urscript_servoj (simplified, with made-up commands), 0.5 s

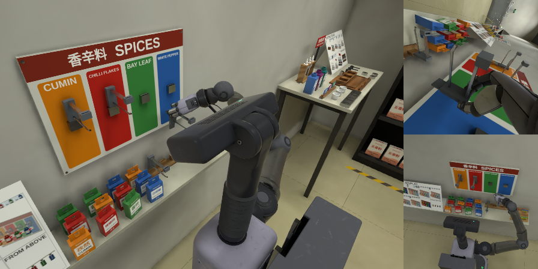R joints 104 78 118 109 -68 -63 -73, 483 -211 1078, 86 0 -51, 0 100 0, 23, tips 12 19 105, 20 55 106, 5 55 105, -9 36 47. Torso joints 583. Base. Camera -95 290 1522, 53 -61 -58, -73 -68 4
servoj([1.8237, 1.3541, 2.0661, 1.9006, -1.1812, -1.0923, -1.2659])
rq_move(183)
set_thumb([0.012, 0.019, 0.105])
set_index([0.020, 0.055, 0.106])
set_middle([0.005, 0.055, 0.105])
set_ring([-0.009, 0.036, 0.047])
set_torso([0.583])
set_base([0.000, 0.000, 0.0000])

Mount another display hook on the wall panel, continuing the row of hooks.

servoj([2.1226, 0.8736, 2.1032, 1.4729, -1.3168, -1.3746, -1.0992])
rq_move(230)
set_thumb([0.015, 0.040, 0.098])
set_index([0.019, 0.043, 0.102])
set_middle([0.004, 0.045, 0.101])
set_base([0.000, 0.000, -0.0001])
